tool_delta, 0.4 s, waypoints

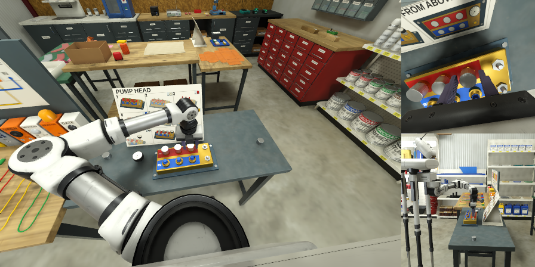R -48 525 368, 0 100 0, 100 0 8, 46. Base. Head -7 50. Camera 606, 0 76 65, 100 0 0

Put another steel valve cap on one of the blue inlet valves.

R501504479500500496504 B500500500
